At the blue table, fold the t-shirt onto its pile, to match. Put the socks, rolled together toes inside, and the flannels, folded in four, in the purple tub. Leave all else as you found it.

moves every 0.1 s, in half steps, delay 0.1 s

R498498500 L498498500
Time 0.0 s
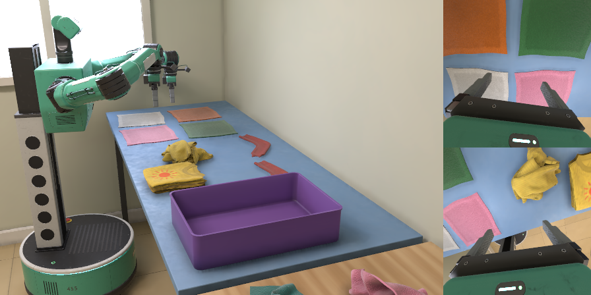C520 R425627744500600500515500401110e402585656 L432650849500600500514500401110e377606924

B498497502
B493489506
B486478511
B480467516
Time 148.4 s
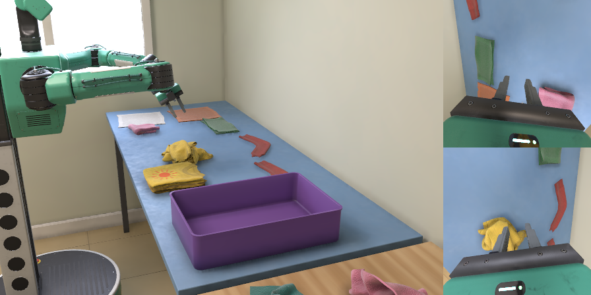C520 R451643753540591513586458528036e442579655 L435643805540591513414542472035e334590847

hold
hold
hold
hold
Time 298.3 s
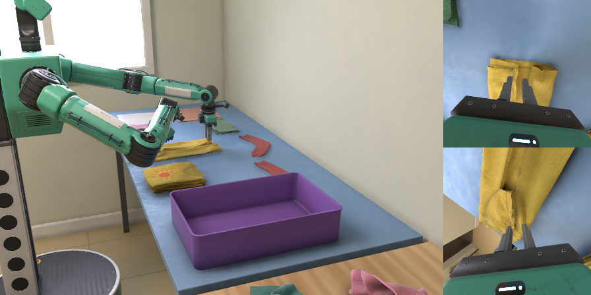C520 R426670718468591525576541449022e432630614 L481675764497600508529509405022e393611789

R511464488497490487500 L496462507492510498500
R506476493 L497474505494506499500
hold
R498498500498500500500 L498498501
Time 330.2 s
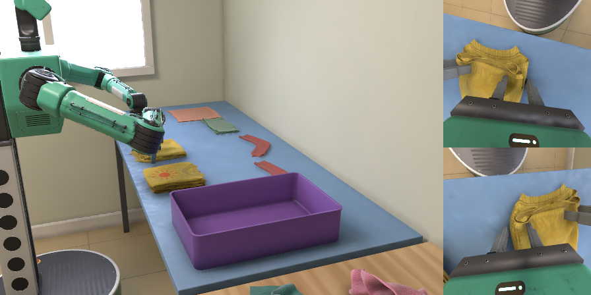C520 R421683717489596526463471588042e436621611 L407683751511595472464530588041e343617838

R498504501 L499504498
R498506501 L500504498
L500504498
R498504501 L500506498
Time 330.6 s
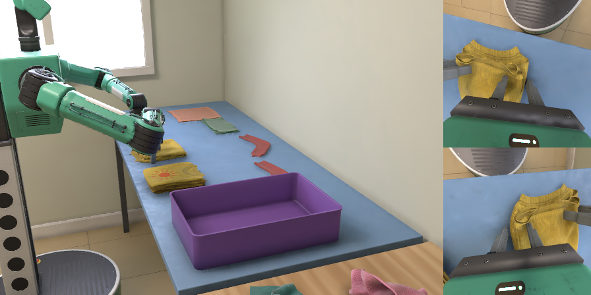C520 R421683717489596526463472589042e436621612 L407683750511596473464529588041e343618838

hold
R498504501504498501495 L501504496498500500495
R497504503505498503500 L501504494496500499500
R496504507505500503491 L502502492494500499491
R496502507505500503500 L502500492492500498500
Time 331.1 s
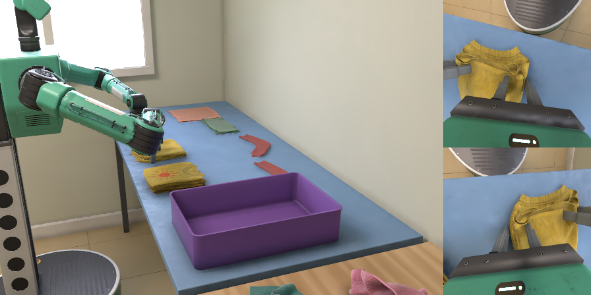C520 R421683718488595528463470588032e435622611 L407683750511595472464530588031e343618838

R494500507508500502490 L502500492493500496490
R494500507508500502500 L502500492495500497490
R497498505505500503497 L502498492495500497497
R497500505505500503500 L502498492495500497500
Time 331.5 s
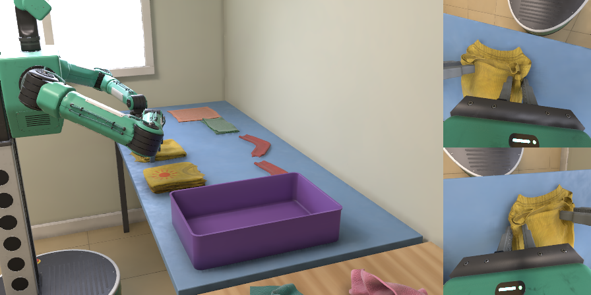C520 R420683719486594532464466587019e435623610 L408683748513594468464535587019e342619838

R495500505506500501495 L501500494494500499495
R495500503506500501500 L499500494494500499500
R497500503506500501495 L499500494495500497494
R497500505506500501500 L502500492495500497500
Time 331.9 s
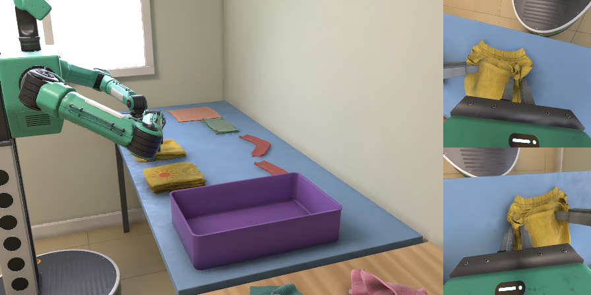C520 R420683720485592536464461585011e434624609 L408683747514592463465539585010e341620838

R497502505505500503496 L501502494496500499497
R497502503505500503500 L501502496496500499500
R498502500506500501500 L499502498495500497500
R498504500506500501500 L498502500495500497500
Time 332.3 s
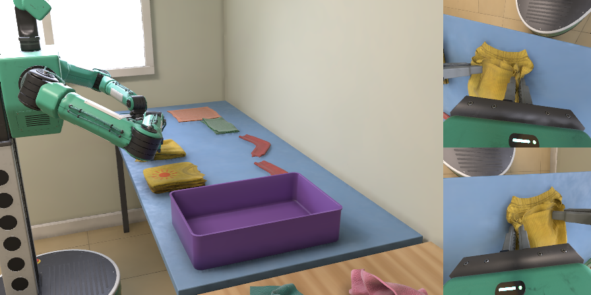C520 R419683721483590540465457583008e433625608 L409683746516590460465543583008e339620839

L498504500
L500504498498500500500
hold
R498504500
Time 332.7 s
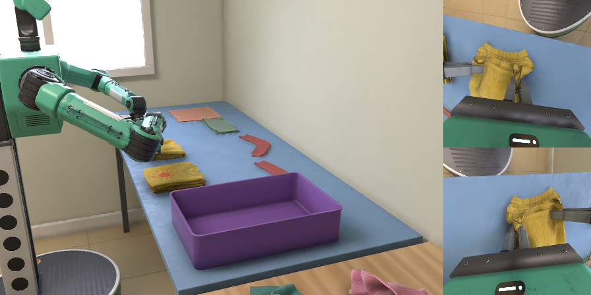C520 R419683721483589542465455582008e432625607 L409683746517589457466546582008e338620839

hold
hold
R498506500 L499504498
hold
R496504499
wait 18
R498498500501500506500 L500496500497498503500
R500490500501500513500 L500488500492498506500
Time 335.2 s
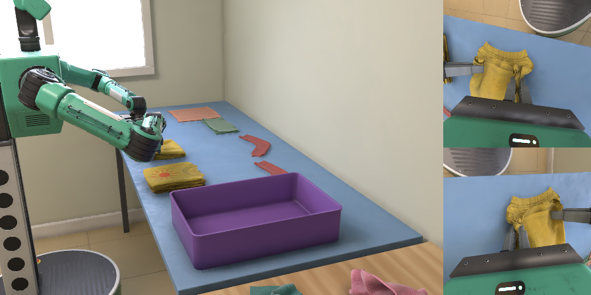C520 R419683721482589542466454582008e432626607 L409683746517589457466546582008e338620839

R500484500502500517500 L502482500489498510500
R500478500502500519500 L502476499485498511500
R500474500504500519500 L500474498483498510500
R500472500505500522500 L500472500483496512500
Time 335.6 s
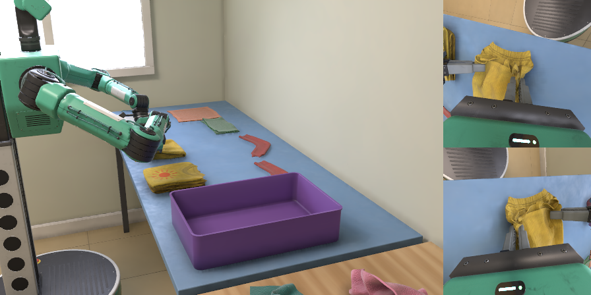C520 R420680722471585543472449582007e432625606 L409679746511585449461551577008e337619840

R500474500505502524500 L500474500481496512500
R502476500505504522500 L502476500481496512500
R502476500506504520500 L502478500481496510500
R502478500504504519500 L500480498484498508500
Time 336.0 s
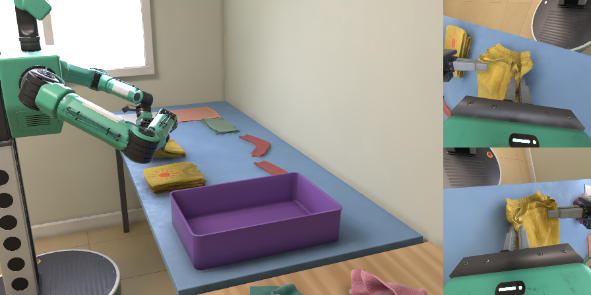C520 R420674722458578547483443580007e431626605 L410674747505578438454557568008e335620840

R500482500504504517500 L500482498486498507500
R500486500503502513500 L500486498488498507500
L500492500493498504500
R498496500501500502500
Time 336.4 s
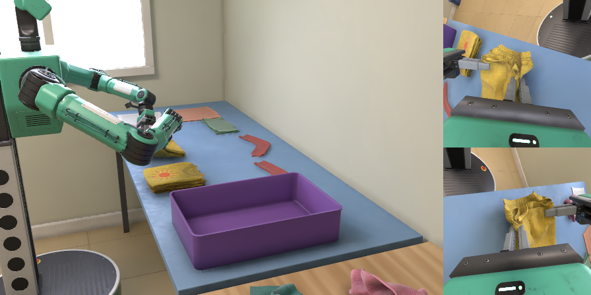C520 R421671722451572549491439579007e431627605 L410671747502572430449561561008e334620840

hold
hold
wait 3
L497500497
hold
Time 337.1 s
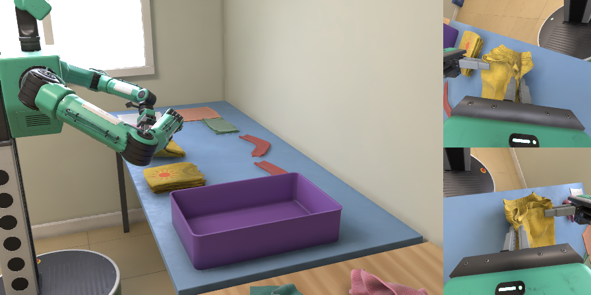C520 R421671722450571550491439579007e431628604 L410671747502572430449561561008e334620840

hold
hold
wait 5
R498494500499504504500 L500492498497498503500
R500488500500506510500 L502486499492496506500
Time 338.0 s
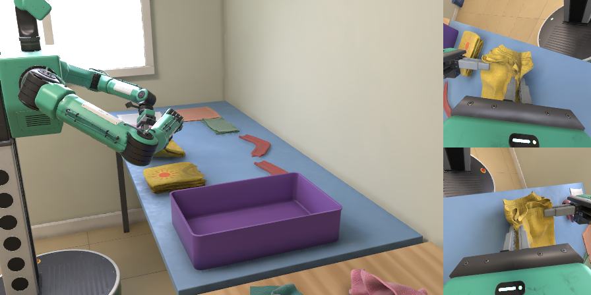C520 R421670722450571550493439579007e431628604 L410671747502571430448561560008e334620840

R502486499501506513500 L502484500490494508500
R502484499501506513500 L502484500489494510500
R502482500501506515500 L504482501489492510500
R502482500500506516500 L504482501489492510500
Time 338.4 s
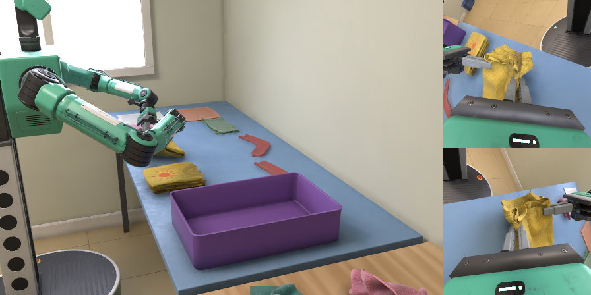C520 R422667722446565552502439579007e430628604 L411667747500566425441561553008e334621840

R502482500500508516500e501500502 L502482500489492510500
R502480500500510516500 L502480499487492511500
R504478499500510518500 L502478499485492513500
R502478499501508521500 L502478499485492513500e500500500
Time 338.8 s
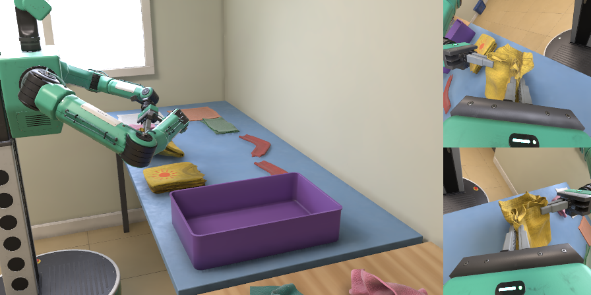C520 R423663723441558556516440579007e430628603 L412663747500558419433560543008e333622840

R502478499501508521500 L502476500487492513500
R502476499501510521500 L502476500487490513500
R500474498501510521500 L502476499484490515500
R500474498501510521500 L500474498482490514500
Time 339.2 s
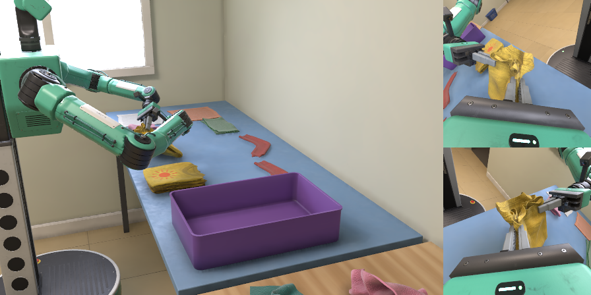C520 R423658723436548561530443577007e429630602 L413658747500549413424557532008e332622841

R500474498499512522500 L500472498484488517500
R499474498497514522500 L499472498486486517500
R499470498497516522500e496494483 L499472496486484517500
R499470496497518520500 L499472496488484518500
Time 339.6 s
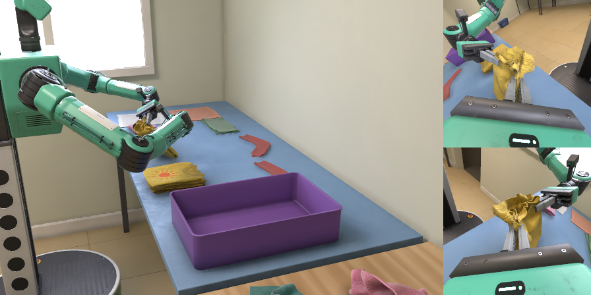C520 R423653722436538566547451574007e427630599 L413653747504538408415549517008e329623841

R499470494495518519500 L499470496488482518500
R498470493495518521500 L499468494488482518500
R499468494495520521500 L498468491490482518500
R498470493497520522500 L498468491490482518500e490486508
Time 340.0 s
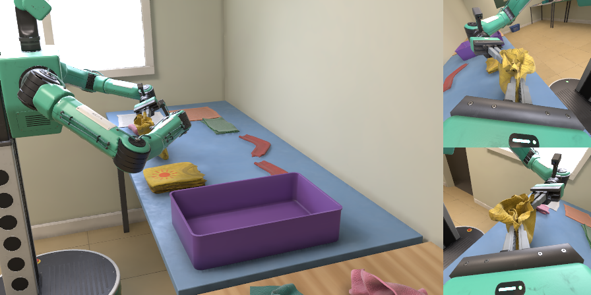C520 R424646721441532574564462567007e425629594 L413646746511531406407538502008e325621843

R498470489497518522500 L498468491488482518500
R500470490495518521500 L500468490487480520500
R501470488495520521500 L501470488487480520500
R499470485495520521500 L499472485488482518500
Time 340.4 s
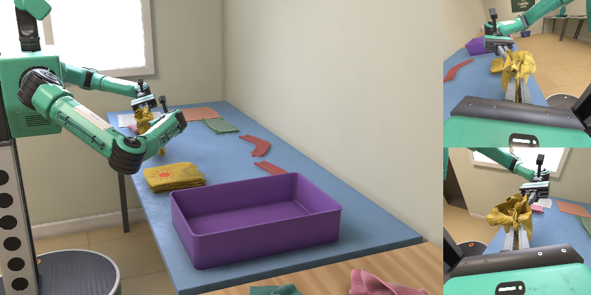C520 R424640719447525581578476558007e423628587 L414640744521525405404523485008e322619844

R500470475495518519500e488478462 L500472473490484516500
R501470461496516518500 L502470459492484515500
R504470441497516514500 L504470441493486513500
R506470425495514513500 L506472425495486513500e551482494
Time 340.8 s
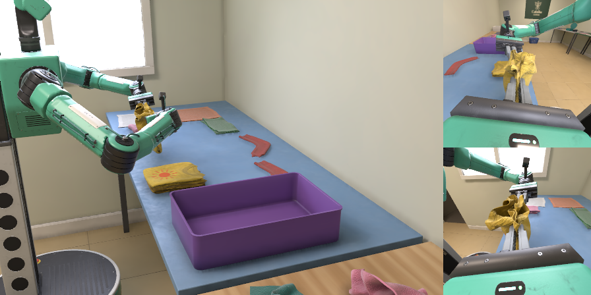C520 R424634711456522587587489547007e418622576 L414634736529521407404511472008e325618844

R508474416495514513500 L508474416495486513500e568468492
R508482414497514514500 L510480414495486513500
R507488417497512512500 L509488420495488511500
R508494426496510509500e455462448 L509494428496492507500
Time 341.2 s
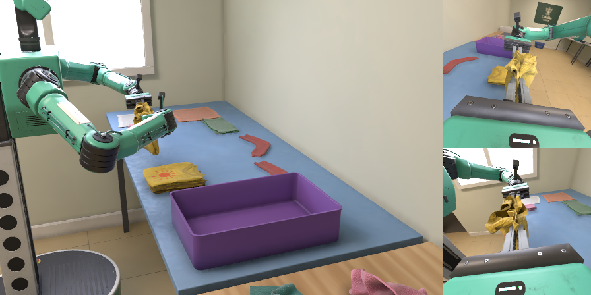C520 R426630693463521590592499538007e407614560 L417630717536521409407501463008e341609842

R508498432497506505500e459464455 L508498432497496505500
R508498434499504506500e462466462 L508498432499496506500
R510498434499504506500 L510498434499496506500
R510498434499506504500 L509498436499496506500
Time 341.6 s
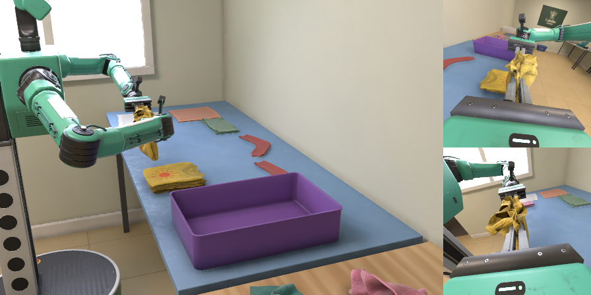C520 R429629678466521592594504534007e398605551 L419630702538521410408496460008e360595834

R507500438499504504500 L508500440e574444448
R506498442499504504500 L508498442499498504500e567460444
R507498444497504503500 L507498444499496504500
R509498447497504503500 L509498447497496503500
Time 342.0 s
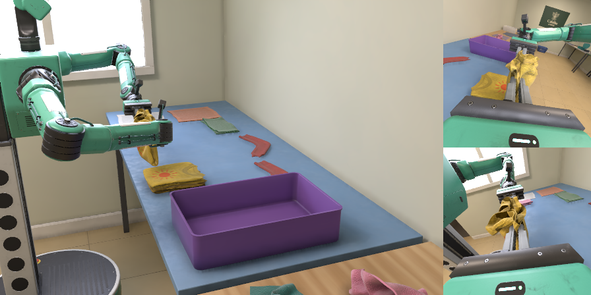C520 R431630665468521593595507531007e390598545 L421630689539521411409493458008e376583822

R508498449499504504500 L508498449497496503500
R507500454499506506500 L506498456499496506500
R504500468e480492491 L504498468499496504500e527490465
R501500480498502501500e487504495 L500500482499496504500
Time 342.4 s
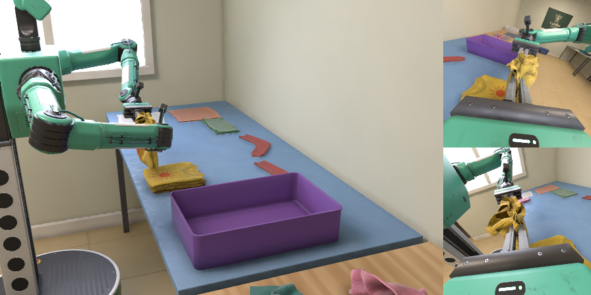C520 R433630655471521593596510527007e384593542 L424630679541521411411490456008e384579811

R499502487497502503500e492506498 L501500488
R501498488499504504500e490506498 L501500488500498502500
R502500484500504502500e487506495 L499500487500496502500
R500502482500504502500e487506495 L499500485500496502500
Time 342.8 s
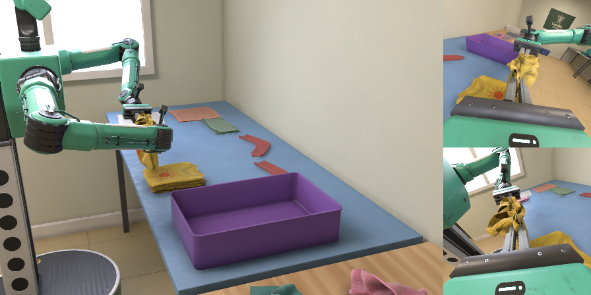C520 R434630652472522594596513525007e382593541 L424631676543522412412488454008e387578807

R500502482500504502500e487506495 L500500484499498504500
R500502482497504503500e487506495 L502502484497498503500
R500500482497504503500e484520496 L502502484498496501500
R499502479499504504500e477532494 L502502484499496504500
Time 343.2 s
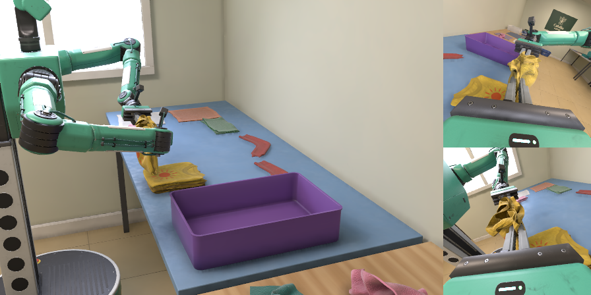C520 R435631648474523594596515523007e379594540 L425631673544522413413485452008e389578803

R500502473499506504500e470542495 L502502476499496504500
R501502471499506504500e468548496 L502504474499494504500
R498500481e482532500 L502502484
R497498495e500508502
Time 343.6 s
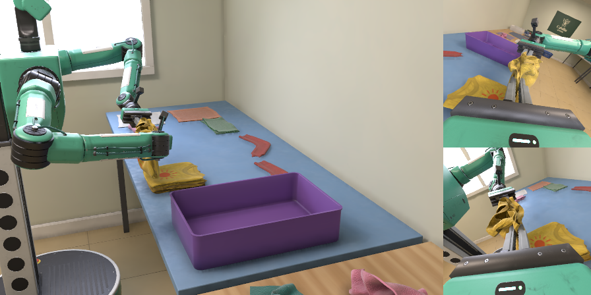C520 R435632643476522595596518520007e372603539 L426632667546523414415483450008e393576797

Re504498501
hold
hold
hold
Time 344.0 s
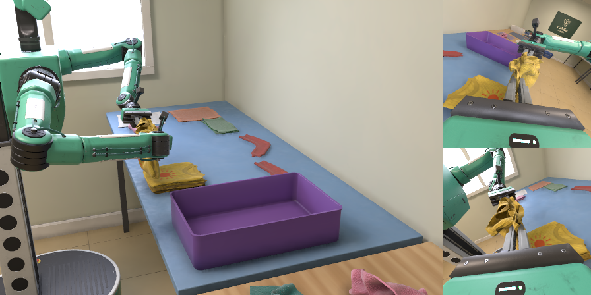C520 R435632643476522595596518520007e372603539 L426632668546523414415483450008e393576797

hold
R496496501
hold
hold
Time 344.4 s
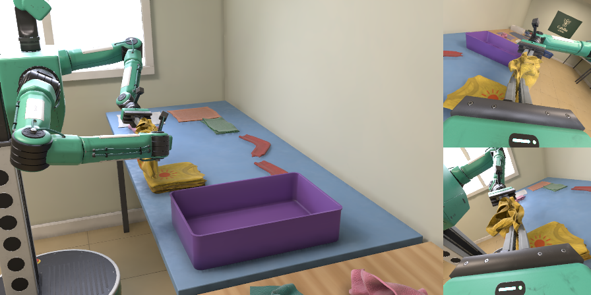C520 R435632643476522595596518520007e372604539 L426632668546523414415483450008e393576797

hold
hold
R496498501
hold
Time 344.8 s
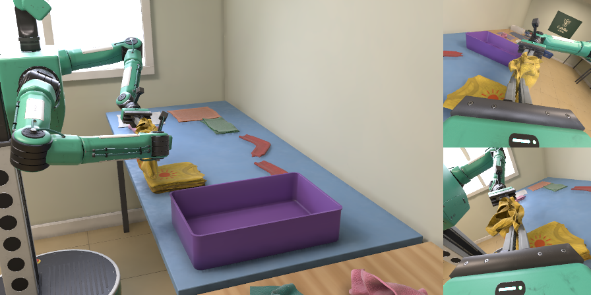C520 R435632643476522595596518520007e372604539 L426632668546523414415483450008e393576797

hold
hold
hold
hold
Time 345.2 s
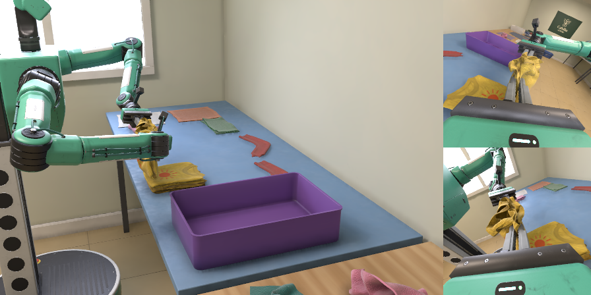C520 R435632643476522595596518520007e372604539 L426632668546523414415483450008e393576797

hold
hold
hold
R495504497497504503500 L494504501497496505500
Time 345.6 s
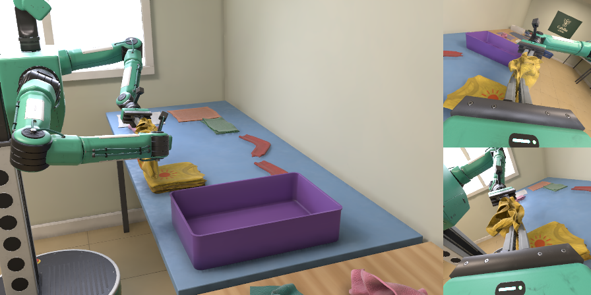C520 R435632643476522595596518520007e372604539 L426632668546523414415483450008e393576797

R493512494496508509500e484522500 L489512502496494509500
R493518494495508511500e483530502 L489516502495492511500
R493520496495510513500e483526502 L491518502495490513500
R496520499492512515500e483524502 L495520503494488515500
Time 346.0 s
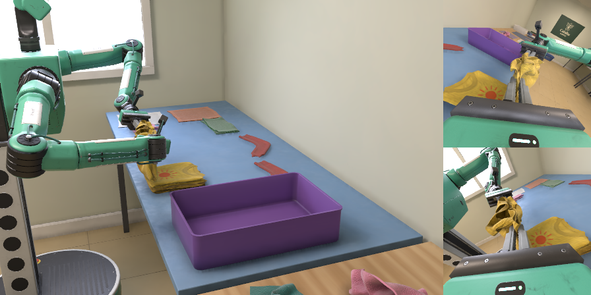C520 R434636642480524595596526513007e368609539 L425636668549524416420474446008e393579796

R500520500492512515500e485526503 L499518504494488515500
R508518502492514517500e493522504 L505516505494486517500
R513516505492514517500e501518506 L513516507493486519500
R519516509492514517500e508518508 L519516509495486519500
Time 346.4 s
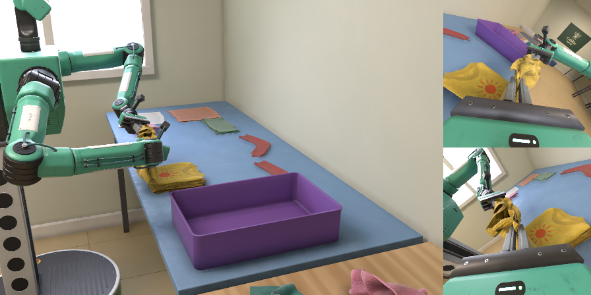C520 R436640642487527595593538502007e365614540 L426640669554527420430462440008e394582795

R524516512490516518500e515508506 L524518512495484519500
R524516510489514520500e524494504 L524518510495484519500
R522516509489514520500e529478501 L522516509495486521500e506480483
R522518509490514518500e526484502 L522516511495488521500e511452470
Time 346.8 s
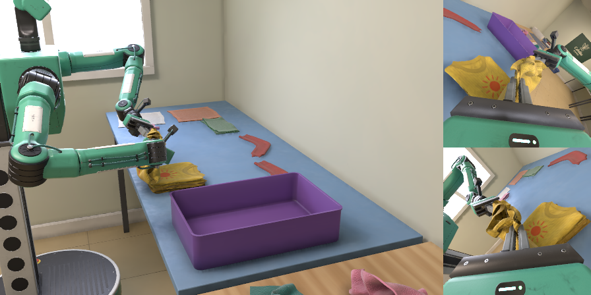C520 R442645644493533594586550489007e369614540 L432644671558533425444450434008e395582793

R520516509488512518500e525498506 L522516511497488522500e513440462
R520514509488510518500 L520516509497488520500e510444457
R520514509490510516500 L522514511497488520500e507452461
R520514509490510514500 L518514510498490518500e506460468
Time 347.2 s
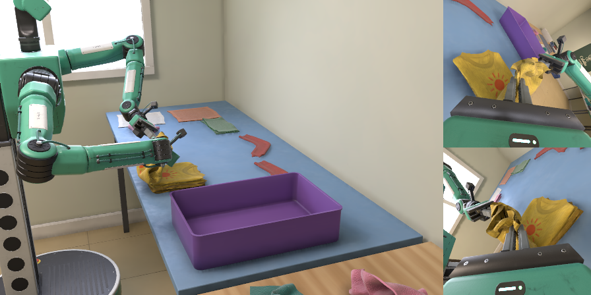C520 R447649646496540591577560478007e375612542 L437648672559540429458440432008e397570785

R516512510491510512500 L517512508498492516500e504468468
R514510510493508511500 L515510508497494514500e503472470
R511506507494506509500 L513508507498494510500e503482480
R505502503 L507504506499496506500e501488486
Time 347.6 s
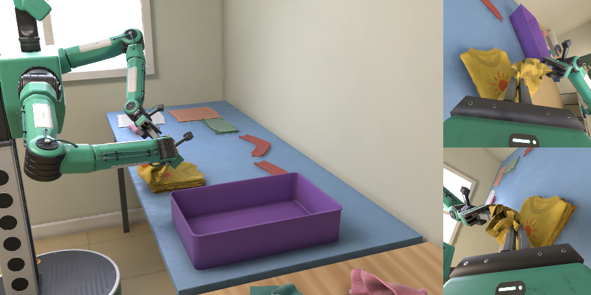C520 R451651648497545589570564470007e379612543 L441651674558544432468435431008e397564780

R500500502498502501500 Le501496494
hold
hold
R498498500
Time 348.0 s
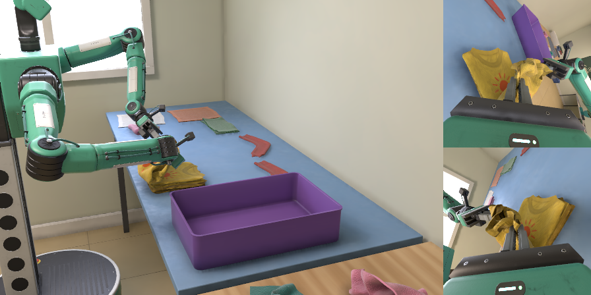C520 R451652648498546589570565469007e379612543 L442651674558545432469435431008e398563779

hold
hold
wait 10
R498498501 L498498501500498502500
R503502503497502505500 L503502505501498506500
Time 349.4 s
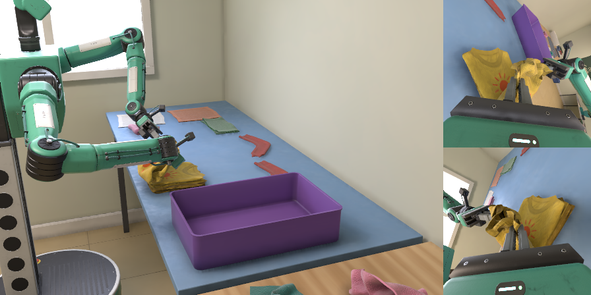C520 R452652648498546589570565469007e379612543 L442651674558545432469435431008e398563779

R511508505493504511500 L508508508499498512500e500494492
R517512506493504513500 L514512512498496516500e500494492
R519514507490504516500 L516516512498494518500e501498494
R521516507488504518500 L520518513497494520500e502498492
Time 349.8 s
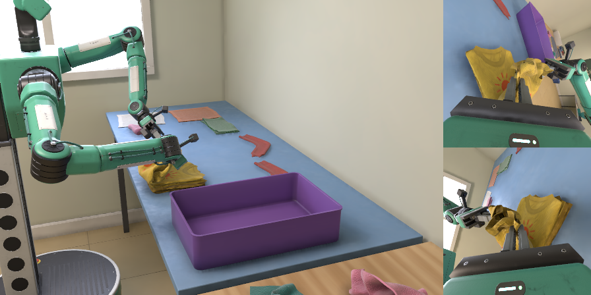C520 R455654649496549587563569464007e384616546 L444654676555549433477431431008e398562778

R520518509487506520500 L520520513496494524500e502500492
R520520509487506521500 L520520513496492524500e503508497
R521520507487506521500 L518520512496492526500e503508497
R520522509485506521500 L518522510496494526500e503510497
